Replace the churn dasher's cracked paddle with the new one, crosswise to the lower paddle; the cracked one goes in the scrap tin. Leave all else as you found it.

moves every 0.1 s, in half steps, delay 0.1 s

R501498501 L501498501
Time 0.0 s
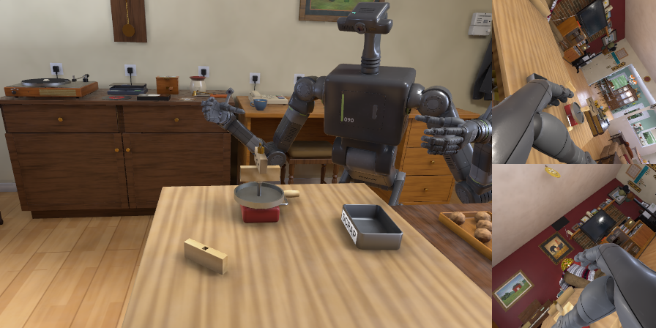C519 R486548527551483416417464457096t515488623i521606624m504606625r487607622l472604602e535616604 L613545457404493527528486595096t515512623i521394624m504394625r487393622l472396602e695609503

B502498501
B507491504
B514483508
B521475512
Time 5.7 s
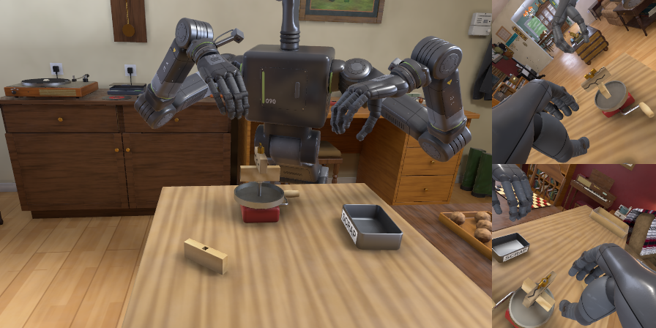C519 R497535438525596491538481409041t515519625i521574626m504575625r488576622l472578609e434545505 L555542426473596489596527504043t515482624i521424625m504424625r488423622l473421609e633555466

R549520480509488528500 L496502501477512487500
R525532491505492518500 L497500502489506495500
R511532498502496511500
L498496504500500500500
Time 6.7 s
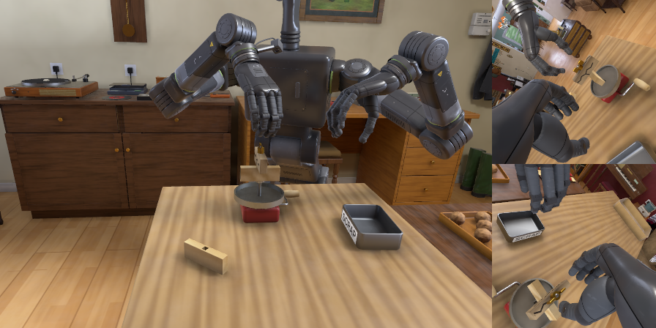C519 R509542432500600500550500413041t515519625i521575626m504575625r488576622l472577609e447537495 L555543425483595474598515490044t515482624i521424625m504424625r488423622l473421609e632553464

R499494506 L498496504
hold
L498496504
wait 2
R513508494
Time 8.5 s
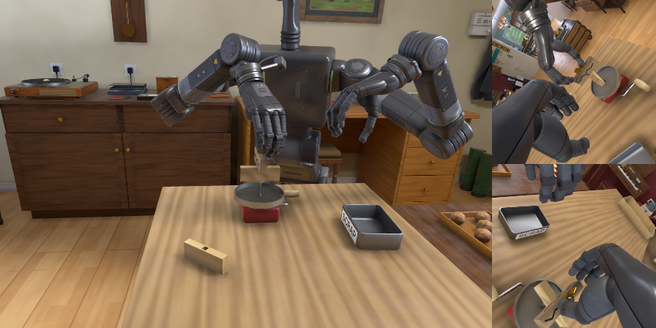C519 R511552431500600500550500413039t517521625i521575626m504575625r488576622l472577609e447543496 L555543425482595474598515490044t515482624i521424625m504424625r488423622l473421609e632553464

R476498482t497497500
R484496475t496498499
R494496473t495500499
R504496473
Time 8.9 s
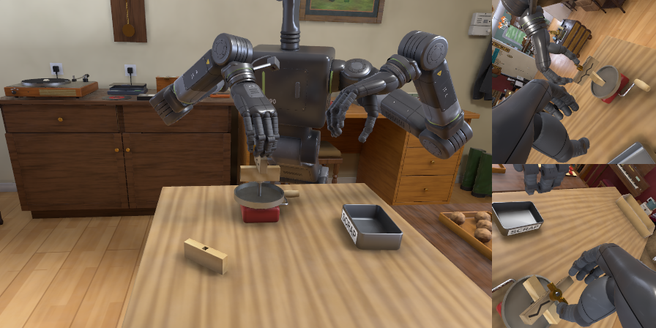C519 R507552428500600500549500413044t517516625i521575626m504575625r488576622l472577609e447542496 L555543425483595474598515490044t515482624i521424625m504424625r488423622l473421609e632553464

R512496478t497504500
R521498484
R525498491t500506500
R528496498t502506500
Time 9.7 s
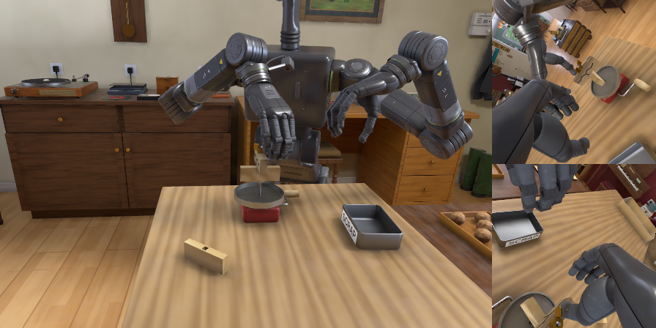C519 R516552423500600500550500413040t512520624i521575626m504575625r488576622l472577609e454540492 L555543425483595474598515490044t515482624i521424625m504424625r488423622l473421609e632553464

R504498531
R494498530t505498500
R487500528
R479500523t503495500
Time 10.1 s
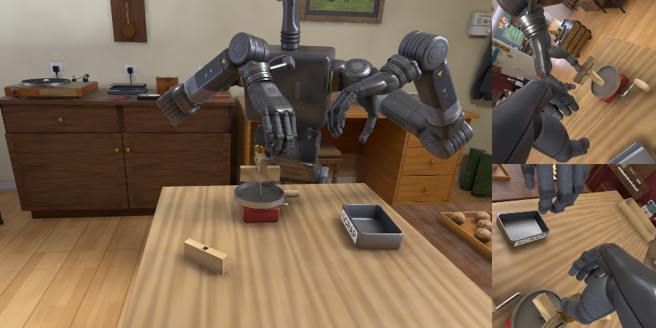C519 R516551429500600500550500413036t515524624i521575626m504575625r488576622l472577609e452542493 L555543425483595474598515490044t515482624i521424625m504424625r488423622l473421609e632553464

R475498516t502493501
R471498507t501492501
R470498498t499492501
R481498496t497493500
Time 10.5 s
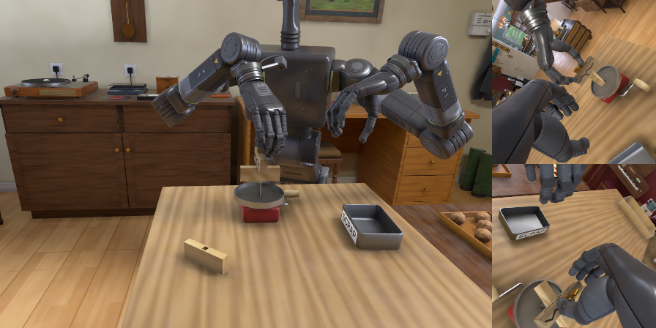C519 R511552431500600500550500413040t520521624i521575626m504575625r488576622l472577609e448543495 L555543425483595474598515490044t515482624i521424625m504424625r488423622l473421609e632553464

Rt495495500
Rt494497500
hold
Rt495500500
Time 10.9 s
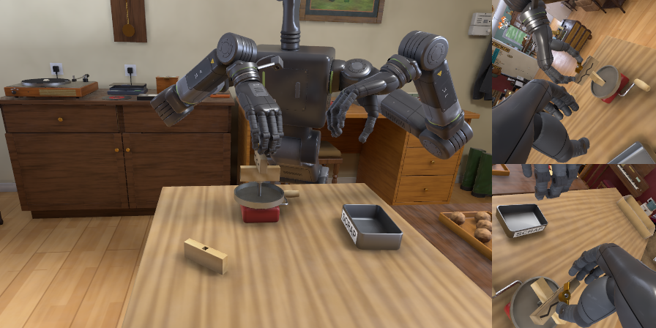C519 R510552430500600500549500413045t517515624i521575626m504575625r488576622l472577609e447543496 L555543425482595474598515490044t515482624i521424625m504424625r488423622l473421609e632553464

Rt495501500
hold
Rt496502500
Rt496502500
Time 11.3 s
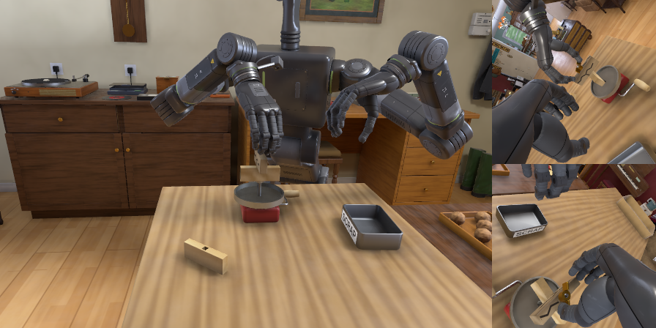C519 R510552430500600500549500413044t515516625i521575626m504575625r488576622l472577609e447543496 L555543425483595474598515490044t515482624i521424625m504424625r488423622l473421609e632553464

hold
Rt497503500
hold
Rt498503499
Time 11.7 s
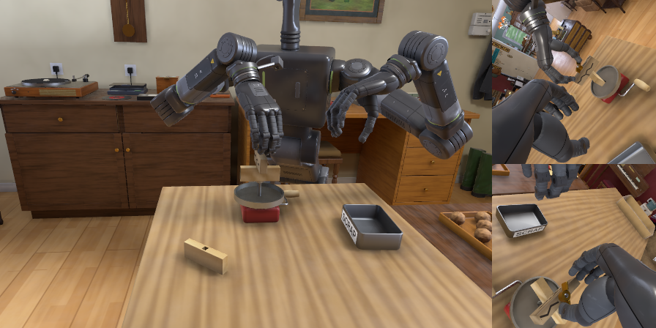C519 R510552431500600500549500413043t514517625i521575626m504575625r488576622l472577609e447543496 L555543425483595474598515490044t515482624i521424625m504424625r488423622l473421609e632553464

hold
R493498497
R486496490t499503499
R485496484
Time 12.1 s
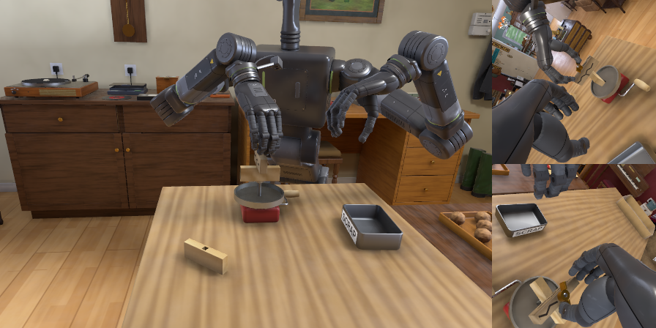C519 R509552430500600500549500413042t514518624i521575626m504575625r488576622l472577609e447543496 L555543425483595474598515490044t515482624i521424625m504424625r488423622l473421609e632553464

R489496476t498503500
R500498474t498503500
R508498476
R516498480t500504500
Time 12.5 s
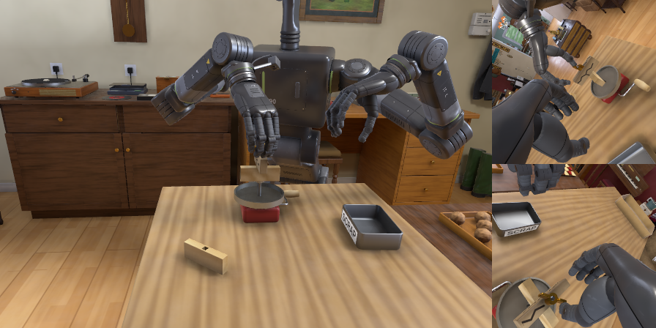C519 R508552425500600500549500413043t513517624i521575626m504575625r488576622l472577609e448542495 L555543425483595474598515490044t515482624i521424625m504424625r488423622l473421609e632553464

R522496486t501505500
R527496494
R529496505t503504500
R526498514498502501500
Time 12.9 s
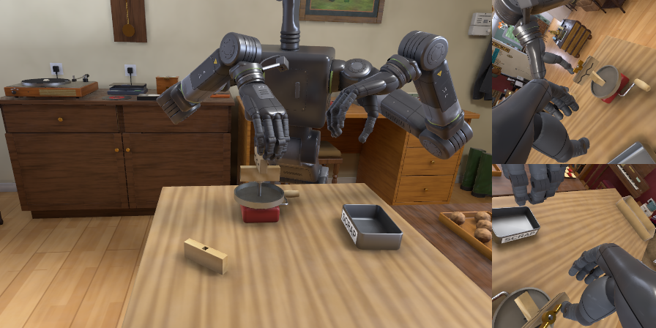C519 R513551422500600500550500413040t512520624i521575626m504575625r488576622l472577609e453540493 L555543425483595474598515490044t515482624i521424625m504424625r488423622l473421609e632553464

R522498519t504502500
R515498526t504500500
R508498531t505499500
R498498530t505498500e486502507
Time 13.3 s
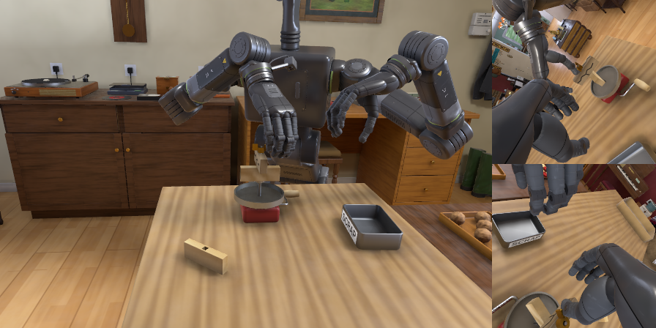C519 R517551425499600500549500413038t513522624i521575626m504575625r488576622l472577609e454541492 L555543425483595474598515490044t515482624i521424625m504424625r488423622l473421609e632553464

R490498528t504496500
R483498525t503495500
R475500521t502494501
R472498511t500493501
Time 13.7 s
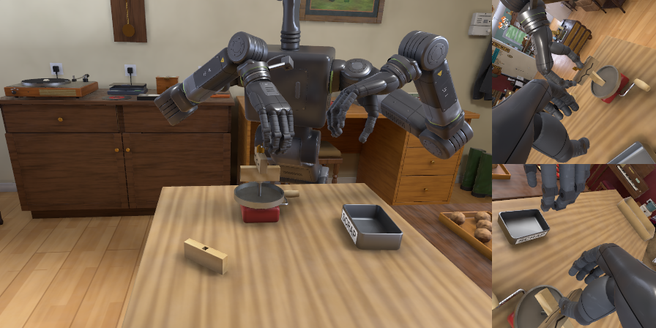C519 R515551431499600500549500413037t518523624i521575626m504575625r488576622l472577609e450542494 L555543425482595474598515490044t515482624i521424625m504424625r488423622l473421609e632552464

R471498503t499493501
R471498493t497494501
R474498486t496495500
R480496480t495497500
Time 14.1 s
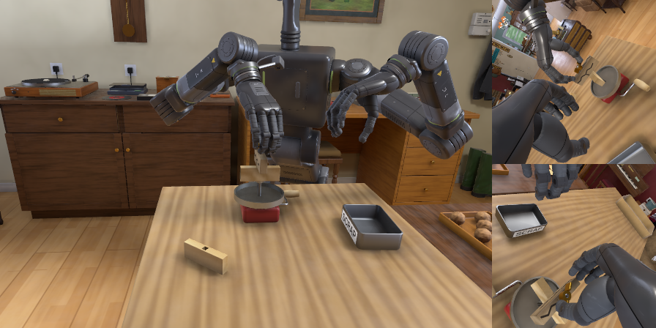C519 R509551430499600500549500413043t519517625i521575626m504575625r488576622l472577609e447543496 L555543425483595474598515490044t515482624i521424625m504424625r488423622l473421609e632552464

R488496474t494499500
R498496472t494501500
R508498476t495504499
R516498480t497506499
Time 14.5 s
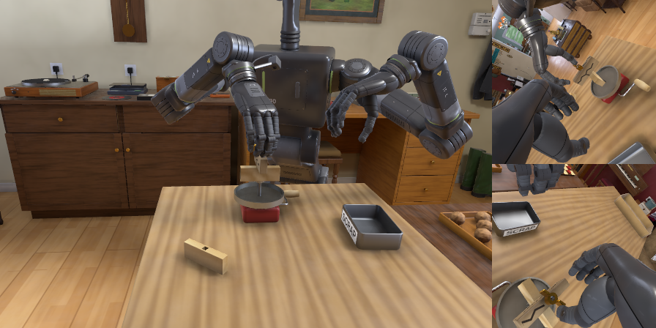C519 R508551425499600500549500413048t514512625i521575626m504575625r488576622l472577609e448541495 L555543425483595474598515490044t515482624i521424625m504424625r488423622l473421609e632552464

R523498485t499507499
R527496494t500507500
R529496505t502507500
R527496511t503506500
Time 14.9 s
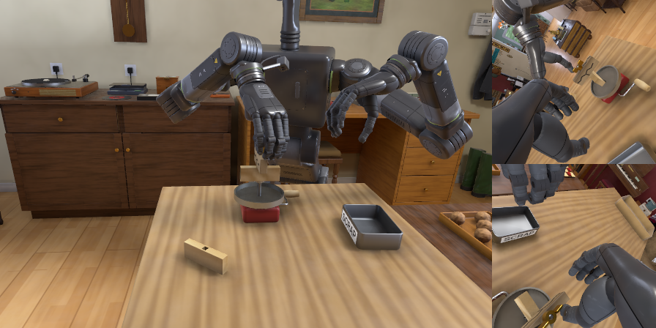C519 R513551422499600500549500413044t511516624i521575626m504575625r488576622l472577609e452540493 L555543425483595474598515490044t515482624i521424625m504424625r488423622l473421609e632552464

R522498519t504505500
R515498526t505503500
R508498531t505501500
R499498532t505499500
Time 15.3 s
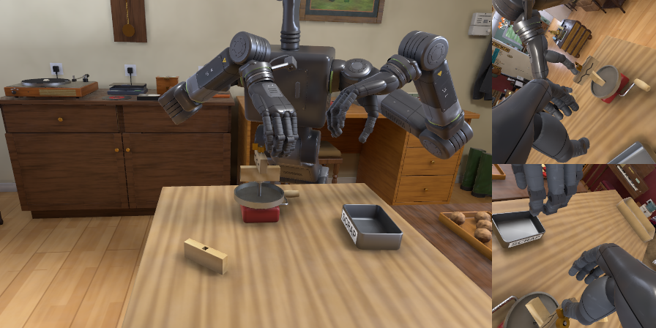C519 R517551425499600499549500413037t512523624i521575626m504575625r488576622l472577609e454540492 L555543425483595474598515490044t515482624i521424625m504424625r488423622l473421609e632552464

R491498530t505497500
R483498525t504495501
R476498518t503494501
R472498511t501493501
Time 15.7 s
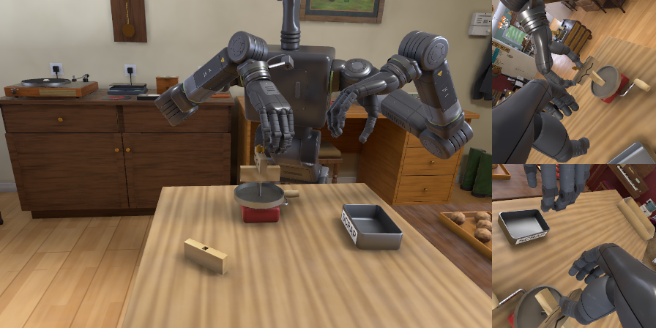C519 R516551430499600499549500413036t517524623i521575626m504575625r488576622l472577609e451542494 L555543425483595474598515490044t515482624i521424625m504424625r488423622l473421609e632552464

R469498504t499493501
R470498494t497493501
R474498486t496494500
R481498479t495496500
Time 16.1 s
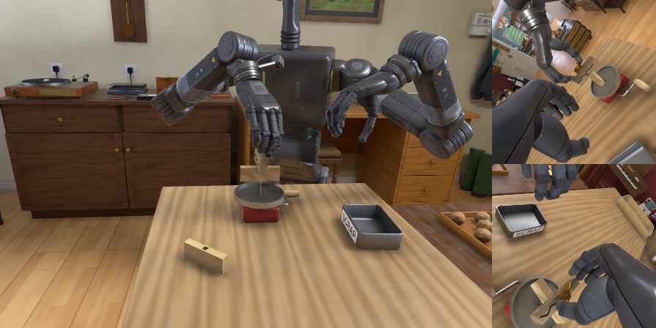C519 R510551431499600500549500413041t520519625i521575626m504575625r488576622l472577609e447543496 L555543425483595474598515490044t515482624i521424625m504424625r488423622l473421609e632552464

R488498474t494498500
R498498472
R508496476t495503500
R516496480t496505499
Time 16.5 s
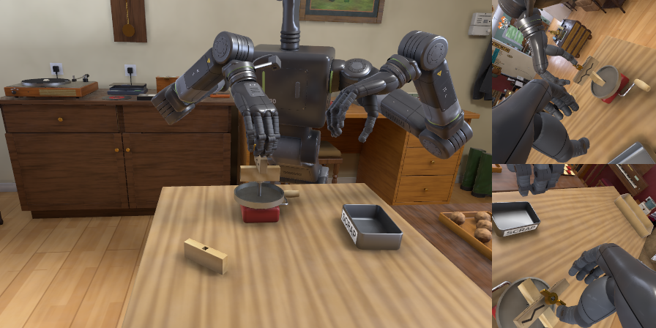C519 R507551425499600500549500413048t516512625i521575626m504575625r488576622l472577609e448541495 L555543425483595474598515490044t515482624i521424625m504424625r488423622l473421609e632552464

R522498486t498507499
R527498494t500508499
R530496502t502507499
R527496511t503507500
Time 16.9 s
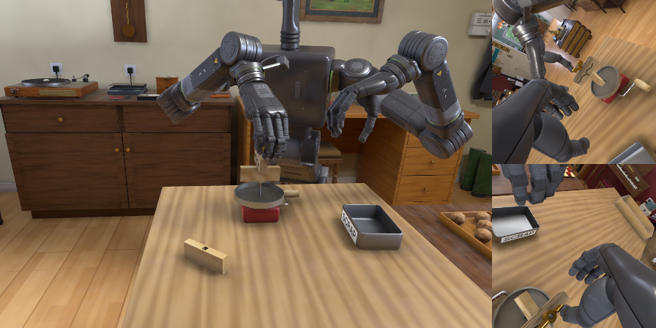C519 R512551422499600500549500413044t511516624i521575626m504575625r488576622l472577609e452540493 L555543425483595474598515490044t515482624i521424625m504424625r488423622l473421609e632552464

R522496519t504505500
R515498526t505504500
R510498529e491502504
R499498532t505499501
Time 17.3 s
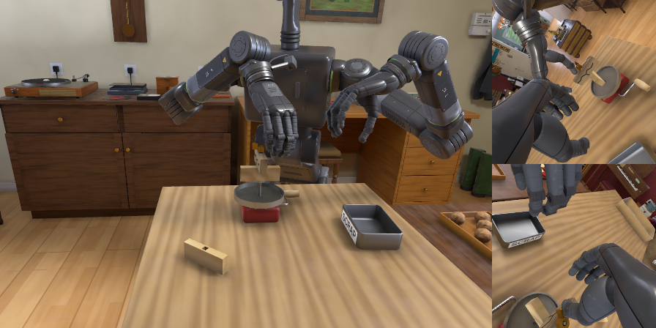C519 R517551425499600499549500413037t512523623i521575626m504575625r488576622l472577609e454540492 L555543425483595474598515490044t515482624i521424625m504424625r488423622l473421609e632552464

R491498530t504497501
R483498525t504495501
R475500521t503494501
R472500511t501493501
